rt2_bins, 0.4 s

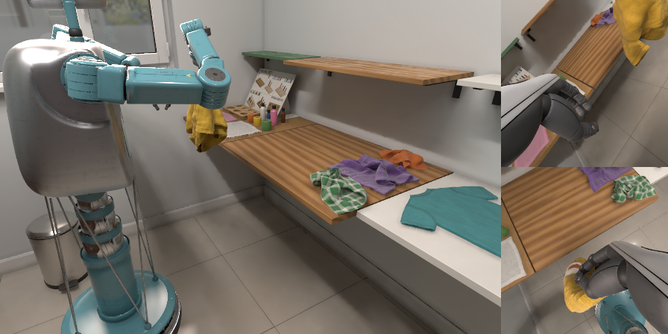R 471 37 1120, 3 76 -65, 46 -59 -67, 0, tips 24 52 118, 23 59 124, 5 36 97. L 370 369 984, 2 -5 -100, -94 33 -3, 23, tips 15 -28 124, 21 -67 126, 4 -66 125. Base. Camera 20 -1112 1328, 44 80 -41, 87 -49 -2

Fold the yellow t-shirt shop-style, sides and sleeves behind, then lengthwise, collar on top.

0 128 129 129 129 128 128 255 128 128 128 128 128 128 128 128 128 128 128 128 128 128 128 193 128 128 128 128 128 128 128 128 128 128 128 128
